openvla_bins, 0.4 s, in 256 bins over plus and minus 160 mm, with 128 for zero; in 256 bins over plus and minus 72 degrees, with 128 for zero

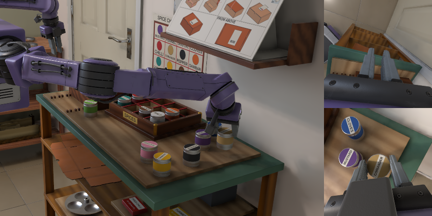R 196 67 1358, 18 57 80, 94 14 -31, 49. L -469 -257 1972, 7 86 50, 73 -39 56, 18. Base. Camera 1466, 5 -94 -35

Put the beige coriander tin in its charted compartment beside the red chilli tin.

95 90 155 131 154 133 109 128 128 128 128 128 128 49 128 128 128
